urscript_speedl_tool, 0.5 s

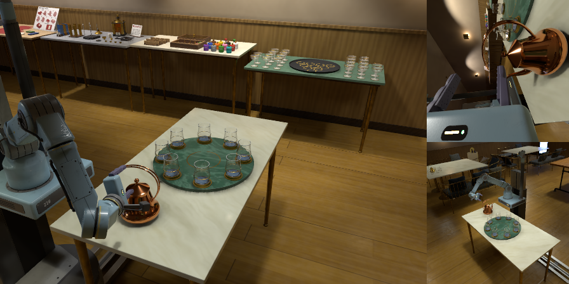R -264 642 875, 24 17 96, 22 95 -22, 72. Base. Camera 827, 0 47 88, 100 0 0

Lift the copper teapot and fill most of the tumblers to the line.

speedl(in_tool([0.011, -0.012, 0.053, 0.18, 0.06, 0.69]), a=5)
rq_move(0)
set_base([0.000, 0.000, 0.000])
